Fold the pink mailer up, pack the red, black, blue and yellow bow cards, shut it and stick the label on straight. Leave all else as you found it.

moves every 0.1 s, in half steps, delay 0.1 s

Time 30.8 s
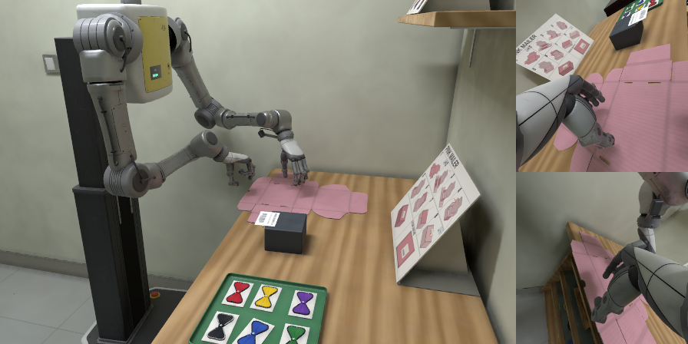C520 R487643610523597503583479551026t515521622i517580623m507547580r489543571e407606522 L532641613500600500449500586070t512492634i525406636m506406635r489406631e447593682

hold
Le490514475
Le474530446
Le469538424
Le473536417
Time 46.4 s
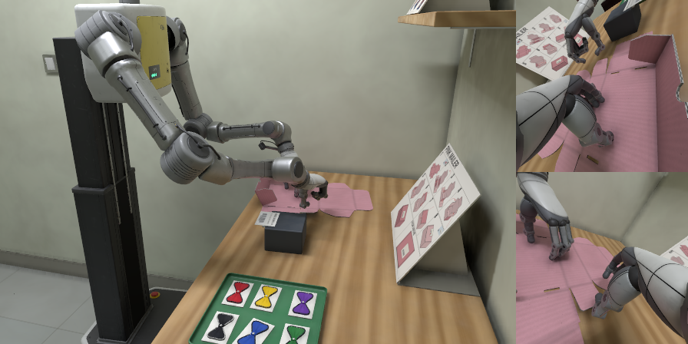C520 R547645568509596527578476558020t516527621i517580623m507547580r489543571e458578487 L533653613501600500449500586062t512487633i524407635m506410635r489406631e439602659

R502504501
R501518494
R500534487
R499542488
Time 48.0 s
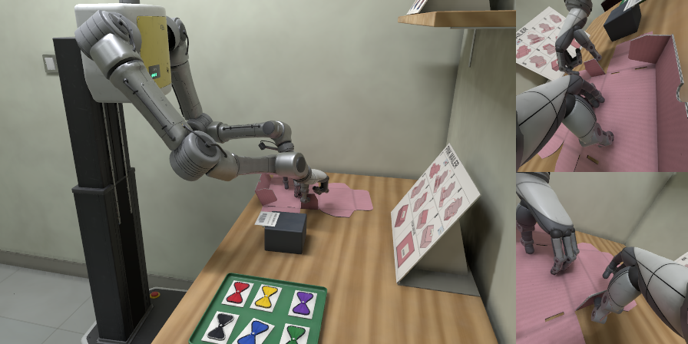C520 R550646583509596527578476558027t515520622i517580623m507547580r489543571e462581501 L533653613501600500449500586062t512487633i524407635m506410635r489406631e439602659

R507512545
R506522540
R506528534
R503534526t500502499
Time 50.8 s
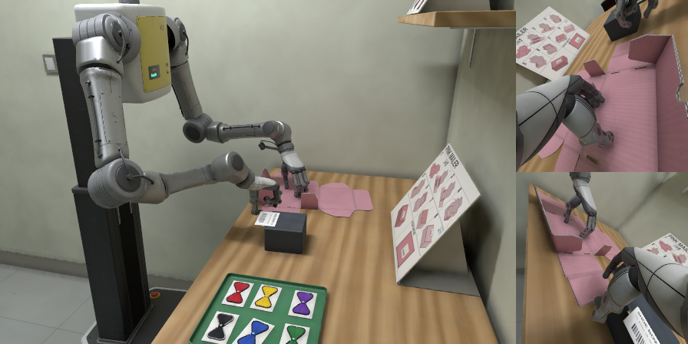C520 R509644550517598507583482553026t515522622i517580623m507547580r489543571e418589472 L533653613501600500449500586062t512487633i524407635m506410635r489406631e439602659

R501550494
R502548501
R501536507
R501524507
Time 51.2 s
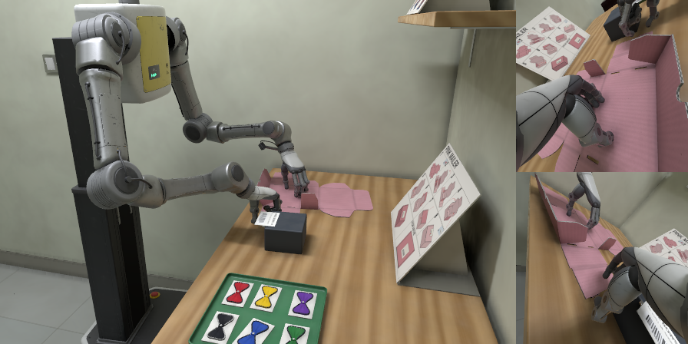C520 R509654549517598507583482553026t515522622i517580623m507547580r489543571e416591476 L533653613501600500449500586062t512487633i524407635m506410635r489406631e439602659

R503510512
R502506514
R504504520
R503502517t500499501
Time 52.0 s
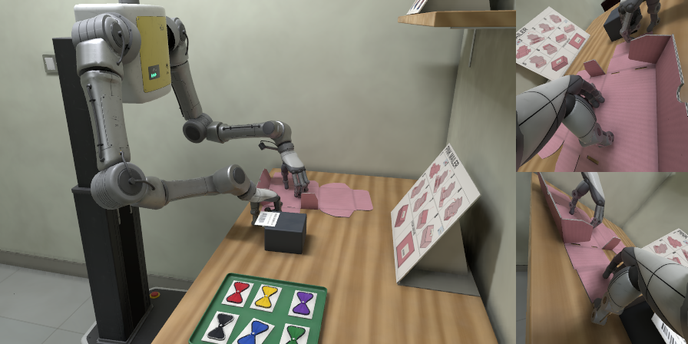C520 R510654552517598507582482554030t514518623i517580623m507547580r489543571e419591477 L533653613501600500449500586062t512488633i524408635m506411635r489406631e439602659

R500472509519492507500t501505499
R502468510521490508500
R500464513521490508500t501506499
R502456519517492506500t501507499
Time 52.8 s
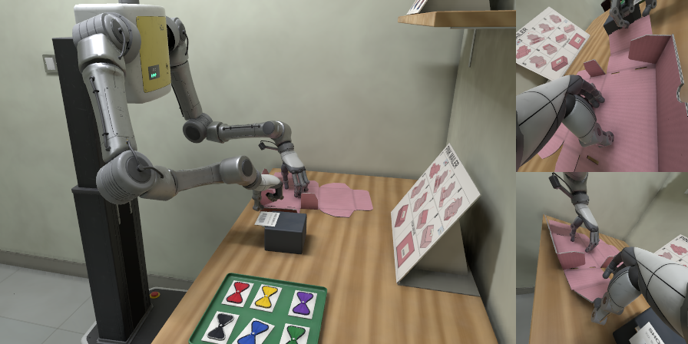C520 R510639558509596527578477558027t515520622i517580623m507547580r489543571e428582467 L533653613501600500450500586062t512488633i524408635m506411635r489406631e439602659

R511446562
R512450569
R512462574
R511470567t500502500e535512543
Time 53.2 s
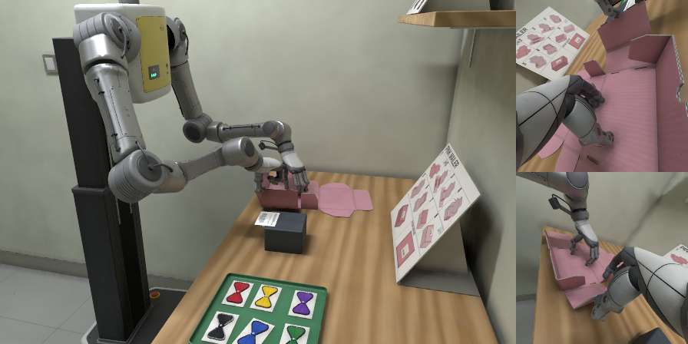C520 R511628570509596527578476558023t515524622i517580623m507547580r489543571e435585474 L533653613501600500450500586062t512487633i524407635m506411635r489406631e439602659

R504468524t500501500
R498462477t500499500
R496474467t500499500
R499488488500498500500t500498500 L489532504499498502500
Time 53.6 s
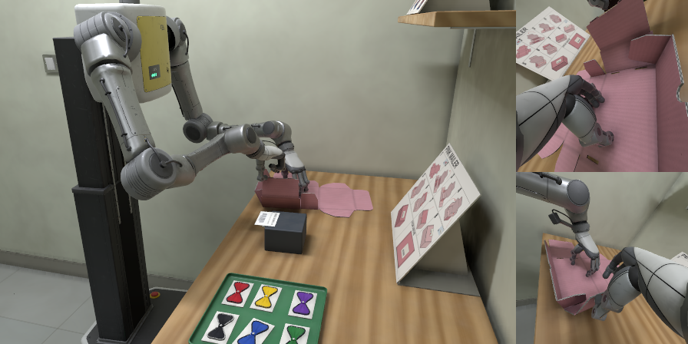C520 R512621572509596527578476558023t515524622i517580623m507547580r489543571e437582472 L533653613501600500449500586062t512487633i524407635m506410635r489406631e439602659

R508488517496486500500t500497500 L489494506496488498500
R517480534489472499500 L484448510495476496500e456506504
R529482531487464500500 L470410517493468492500e439504518
R539490520485464499500 L449398525493466490500t500502500i500499500m500499500
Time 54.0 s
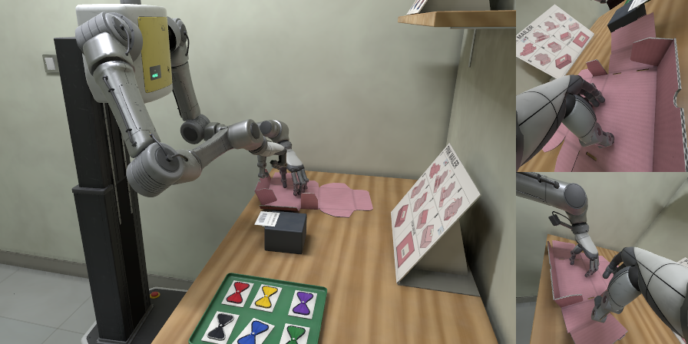C520 R514619576506597523570479568026t515522621i517580623m507547580r489543571e450575472 L531646615503600498440503580067t512490634i525407635m506407636r489406631e431603660

R549498508486464498500t500499501 L428412537493466490500e407502520
R556502504487464499500 L418424543493466490500e400494526
R559506501487464500500 L414432546494466493500
R560506504487464500500 L420438544494470493500e399486508
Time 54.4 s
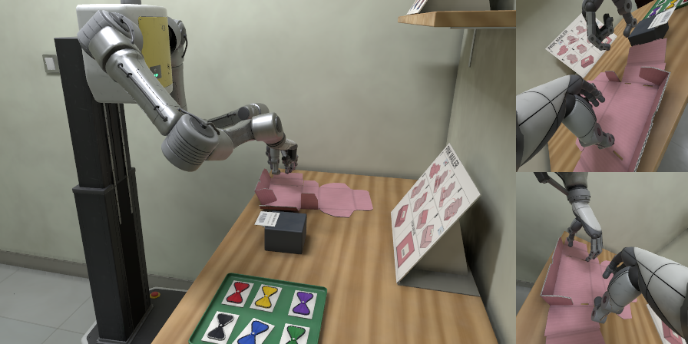C520 R524619577502599515550486586027t515521622i517580623m507547580r489543571e470556474 L517629622511599495423511563069t512492634i525407635m506406636r489406631e410603664

R561506502487464500500 L446460530495480496500e436488510
R561506502487464499500 L476484513
R561506502486464498500
R556504504487466499500e553452576
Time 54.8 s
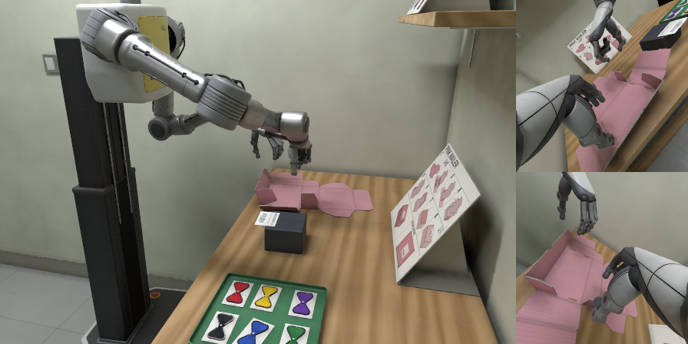C520 R537621577500600505526495596027t515521622i517580623m507547580r489543571e487537486 L508622627514599494417515554069t512492634i525407635m506406636r489406631e402601665

R533500505491478500500e532476555
hold
hold
hold
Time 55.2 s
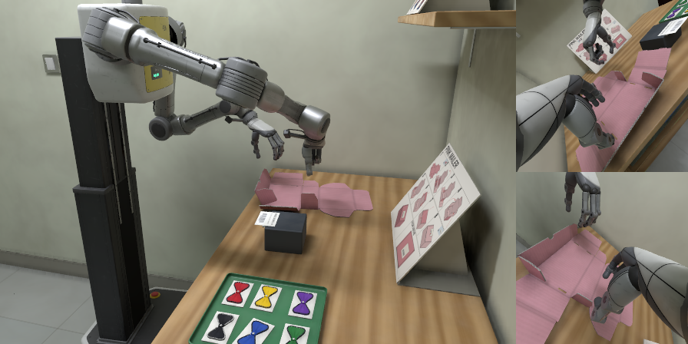C520 R544621578500600500513500599027t515521622i517580623m507547580r489543571e491534492 L509622627513599494417514554069t512492634i525407635m506406636r489406631e402601665

hold
hold
R496500500 L500502500
R494498499
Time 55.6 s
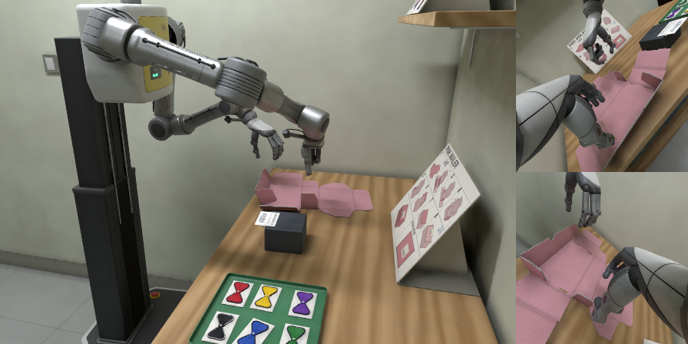C520 R544621578500600500514500599027t515521622i517580623m507547580r489543571e491534492 L509622627513599494417514554069t512492634i525407635m506406636r489406631e402601665

hold
hold
hold
hold
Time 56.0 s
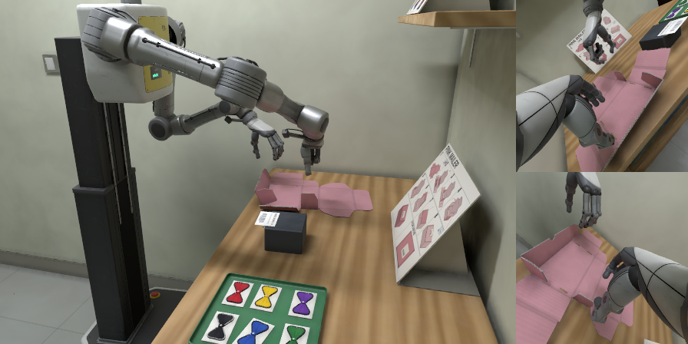C520 R543621578500600500514500599027t515521622i517580623m507547580r489543571e491534492 L509623627513599494417514554069t512492634i525407635m506406636r489406631e402601665

Le503506475
Le500512449
Le499512440
hold
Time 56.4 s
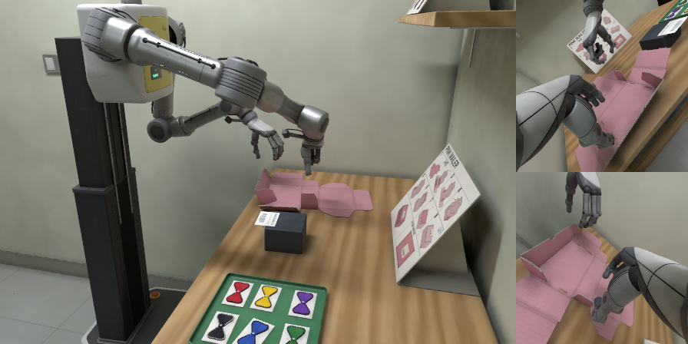C520 R543621578500600500514500599027t515521622i517580623m507547580r489543571e491534492 L509623627513599494417514554069t512492634i525407635m506406636r489406631e401603657

hold
hold
hold
Rt500499502i500502503m500500502
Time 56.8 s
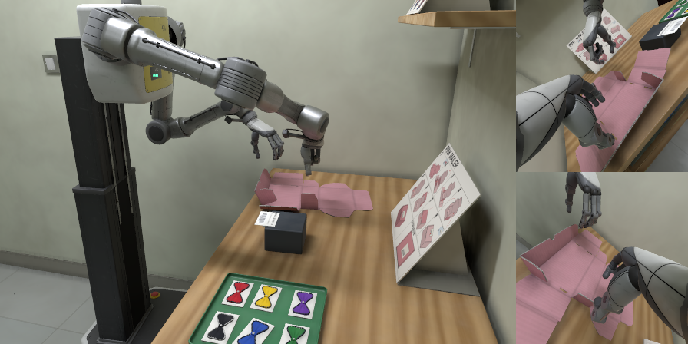C520 R543621578500600500514500599027t515521622i517580623m507547580r489543571e491534492 L509623627513599494417514554069t512492634i525407635m506406636r489406631e401603656

Rt498493507i501511509m499502516r500499509
Rt496482511i503522512m498517539r499502531
Rt495475508i506525507m499551548r497534555
Rt496479503i506518501m501554534r496560548
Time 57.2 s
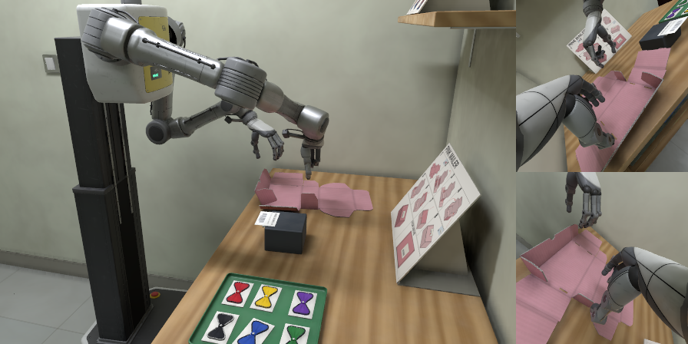C520 R543621578500600500514500599067t511503634i520604636m505567623r488549608e491534492 L509623627513599494417514554069t512492634i525407635m506406636r489406631e401603656

Ri505509499m502539512r499563523
Rt499495499m501520501r502531504
Rm500511500r503515498
hold
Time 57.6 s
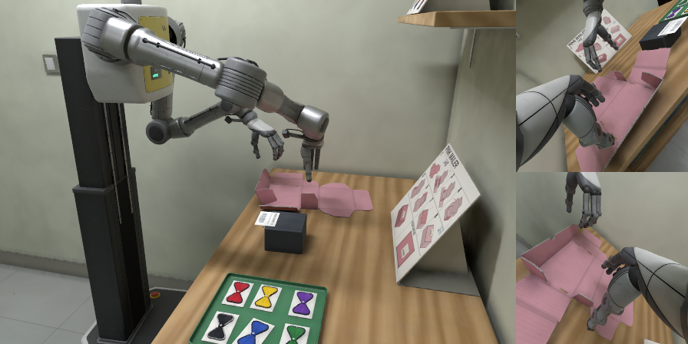C520 R543621578500600500514500599104t509490633i525613635m507610635r488608632e491534492 L509623627513599494417514554069t512492634i525407635m506406636r489406631e401603656

hold
Lt500502500i499496501m500507498r500502500
Lt499508501i496490501m499525488r499519495
Lt498514500i494486500m499542464r499545474
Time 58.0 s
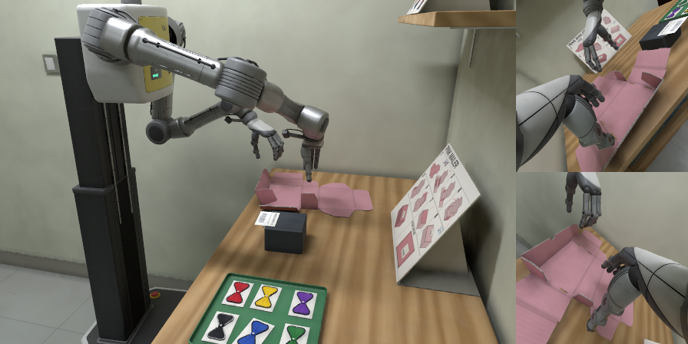C520 R543621578500600500514500599104t509490633i525613635m506612635r489613631e491534492 L509623627513599494417514554070t511495634i523401636m506418631r488412630e401603656

Lt498515499i493487498m500535456r500545453
Lm501517466r501526451
Lr501506469
Lm501502493r501500488
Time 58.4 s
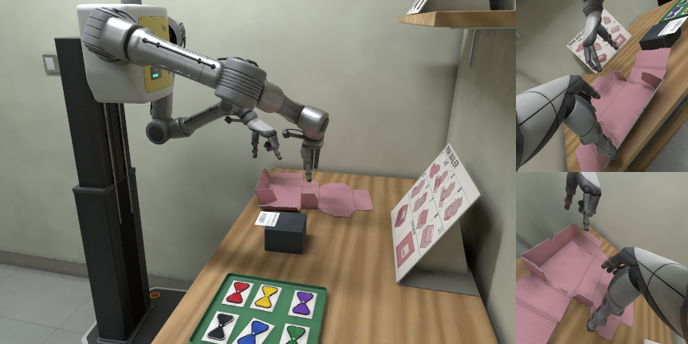C520 R543621578500600500514500599104t509490633i525613635m506612635r489613631e491534492 L509623627513599494417514554072t509510633i517390635m506453586r489457575e401603656

Lm500500494r500500496
Rt500502501i500497501m500498500r500498500 Lr500500499
R496500500t500505501i500496501m500499500
Rt500511503i500493502m500498500r500496500
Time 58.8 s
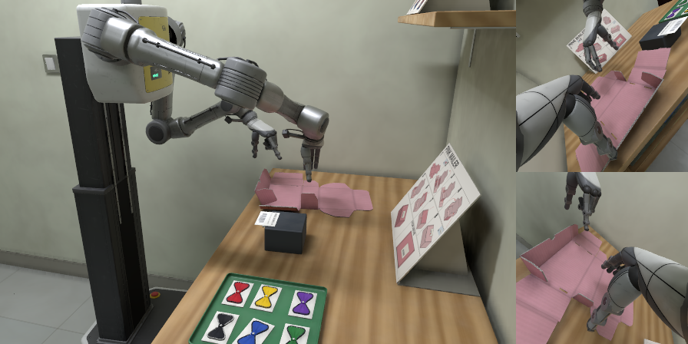C520 R543621578500600500514500599103t509492634i525610636m506611635r489611631e491534492 L509623627513599494417514554073t509510633i516390635m506453580r489457572e401603656

R498502499t500501500i500497500m500497500
R498502499t500499499i500497499m500495500r500496500
Ri500498499m500495500r500496500
R496502500t500502500i500497500m500495500r500495500
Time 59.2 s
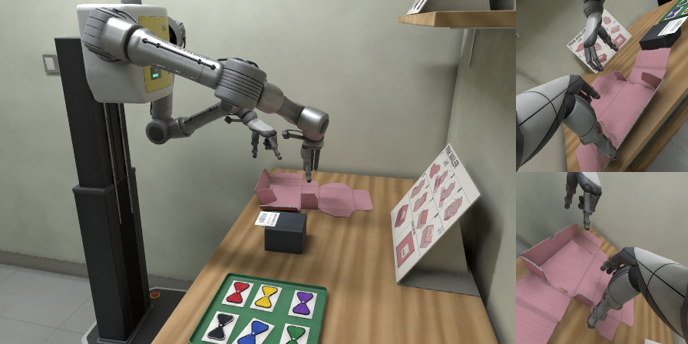C520 R543622578500600500514500599095t509495634i525605635m506606635r489606631e491534492 L509623627513599494417514554073t509510633i516390635m506453580r489457572e401603656

Rt501505499i500497500m500495500
R498502499t499506501i500493500m500496500r500495500
R498500499t500522502i499484501m500491500
R497502501t500500499i500499500m500498500r500497500
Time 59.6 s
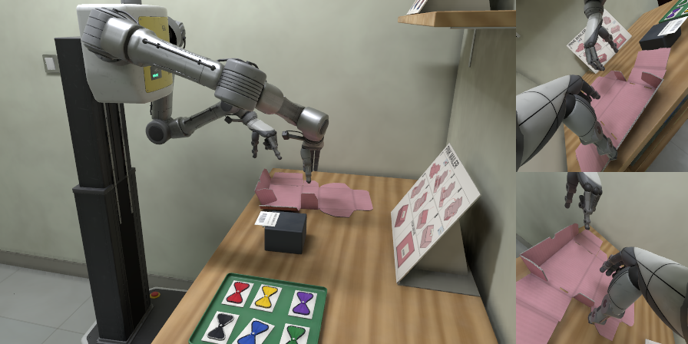C520 R543623578500600500514500599076t511505636i525595636m506599635r489600631e491535492 L509623627513599494417514554073t509510633i516390635m506453580r489457572e401603656

Rt500498498i500501499m500497500r500497500
R497502501i500502499m500497500r500495500
Rt500502500i500498500m500496500
R496502498t501505500i500496500m500495500r500495500
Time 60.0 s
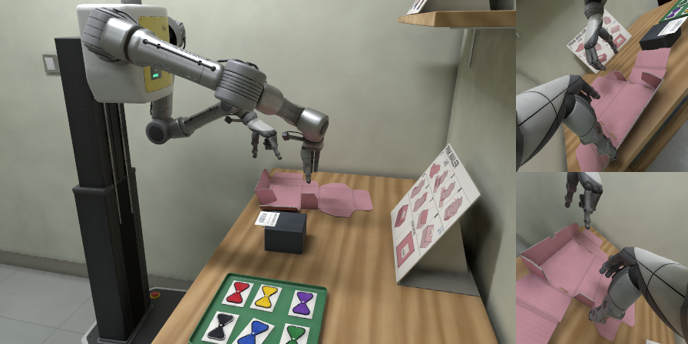C520 R543624578500600500514500599075t511504634i525595635m506595635r489596631e491535493 L509623627513599494417514554073t509510633i516390635m506453580r489457572e401603656

R496502498i500496500m500496500r500496500
R498502499t501504500i500495500m500495500r500495500
R498502499t501504500
R498504499t501504500i500495500m500496500r500495500
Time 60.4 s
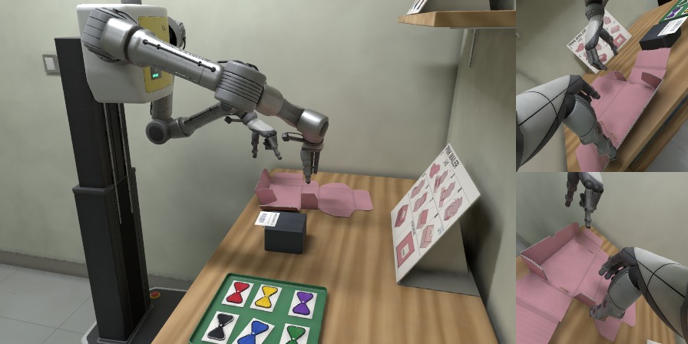C520 R543624578500600500514500599064t512510634i525589635m506589635r489590631e491536493 L509623627513599494417514554073t509510633i516390635m506453580r489457572e401603656

R498504499t501504500m500496500
R498504499t501504500i500495500m500495500r500495500
R497506501t501504500m500496500
R496508500t501504500i500495500m500495500r500495500
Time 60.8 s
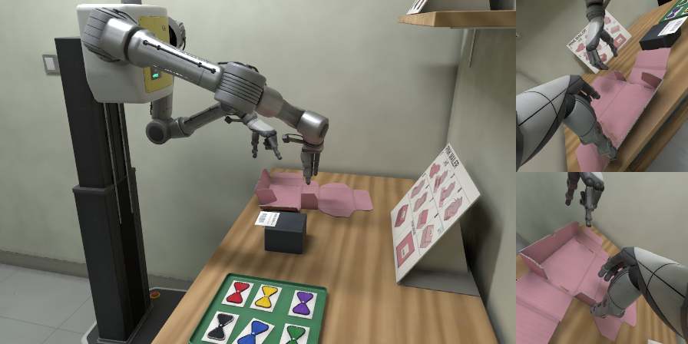C520 R543626578500600500514500599053t513515634i524584635m506584635r489585631e490537493 L509623627513599494417514554073t509510633i516390635m506453580r489457572e401603656

R496510500t501504500
R498512499t501504500i500495500m500496500r499495500
R497518501t501504500m500497500
R498526499t501504500i500495500m500495500r500496500
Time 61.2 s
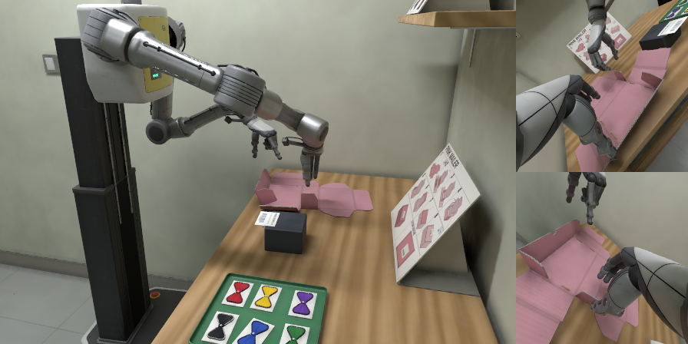C520 R543629578500600500514500599043t514520634i524578635m506579635r488579631e490539494 L509623627513599494417514554073t509510633i516390635m506453580r489457572e401603656

R498534499t501504500r500496500
R498532499t501504500
R496520500t501504500
Rt500502500i500498500m500499500
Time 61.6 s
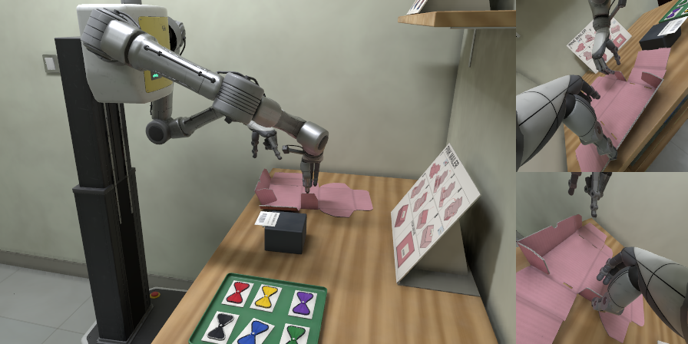C520 R543635578500600500514500599034t514525634i524575635m506575635r488575631e489544497 L509623627513599494417514554073t509510633i516390635m506453580r489457572e401603656

Rt500508499i500494499m500497499
Rt500501500i501500500m501500500
Ri500502500m500501500
hold
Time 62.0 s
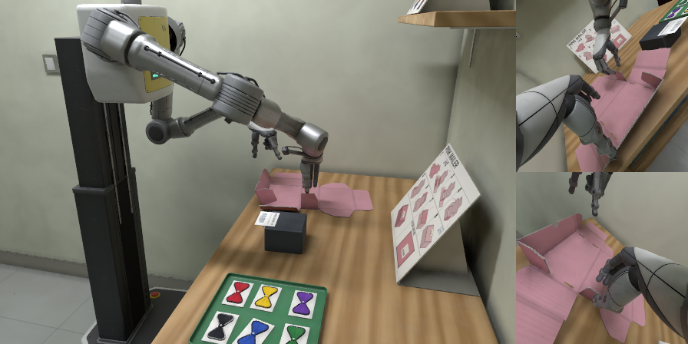C520 R543635578500600500514500599030t515527634i525573635m507574635r488575631e489544497 L509623627513599494417514554073t509510633i516390635m506453580r489457572e401603656

R498496499
hold
hold
hold
R498508499t500501500i500499500m500498500r500499500
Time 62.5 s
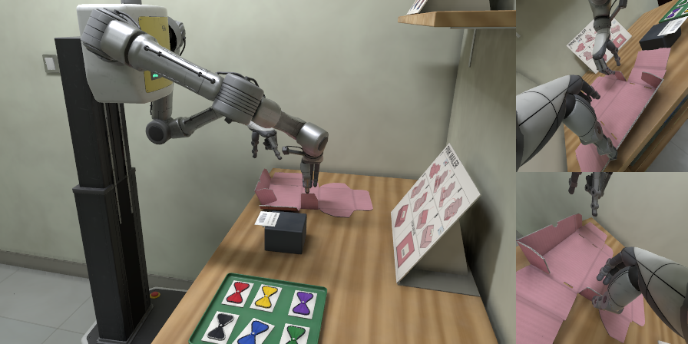C520 R543635578500600500514500599032t515527634i524574635m506575635r488575631e489544497 L509623627513599494417514554073t509510633i516390635m506453580r489457572e401603656

R498520499t500503500m500499500r500496500e499512515
R497526501t501513497i500493498m500497499r500495500
R498526499t500501500i500498500m500498500r500499500
R497520501t500501501i500498501m500496501r500497500
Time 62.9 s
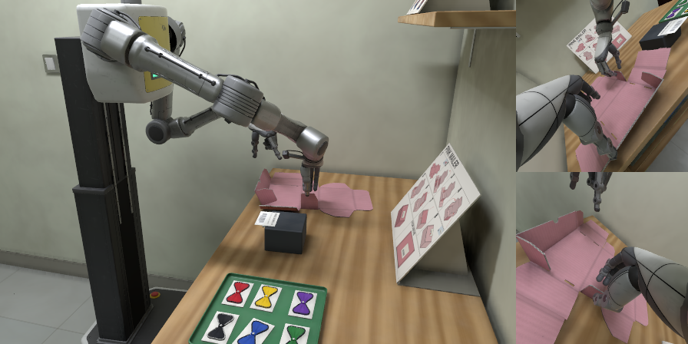C520 R543640578500600500514500599021t516534633i525570634m506572635r488571631e488546499 L509623627513599494417514554073t509510633i516390635m506453580r489457572e401603656

R498516499t500499502i500499502m500496501r500496500
R498512499500502500500i500496500m500495500
R498512499t501504500i500494499m500494499r500496500
Rt500506499m500498499r500497500
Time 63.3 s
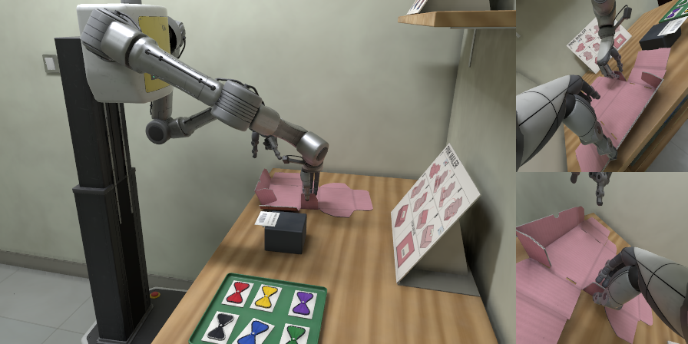C520 R544643578500600500514500599017t516534634i525567635m506566635r488567631e488549501 L509623627513599494417514554073t509510633i516390635m506453580r489457572e401603656

Rt501516495i499491497m500496498
R496498498t500501500i500499500m500499500
Rt500499501i501499501m500497501r500497500
Rt499498501i500502501m500501501
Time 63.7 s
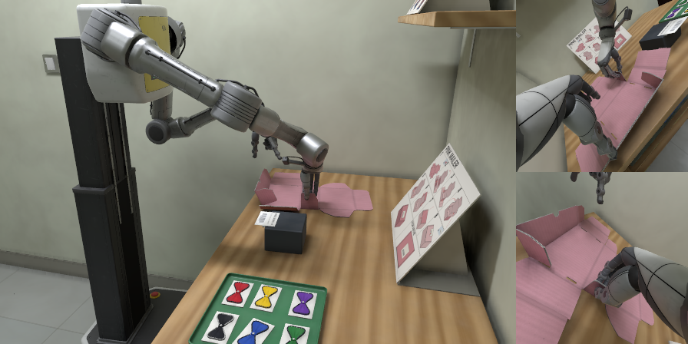C520 R544644578500600500514500599007t517540633i525563635m506563635r488564631e487549501 L509623627513599494417514554073t509510633i516390635m506453580r489457572e401603656

Rt501515495i499493497m500496498
Rt500499500i500500501m500499500
Rt499500500i500500501r500498500
Rt500509496i499494497m500498499r500497500
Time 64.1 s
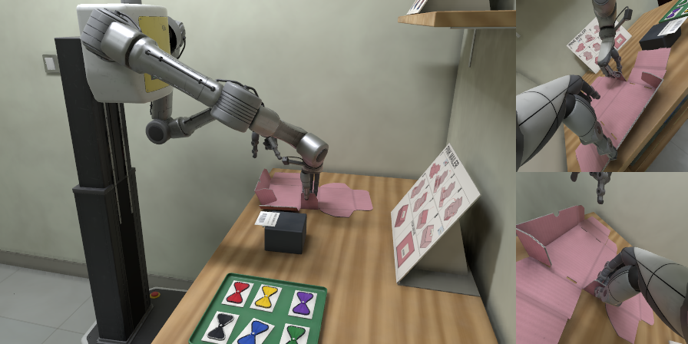C520 R544644578500600500514500599004t517542633i525562635m506562635r488562631e487549501 L509623627513599494417514554073t509510633i516390635m506453580r489457572e401603656

Rt502522491i498487494m500493497r500500501
Rt501519493i499490496m500494498r500497500
Rt502523489i498486494m500493497r500494498
R498498499t502523489i498485494r500493497
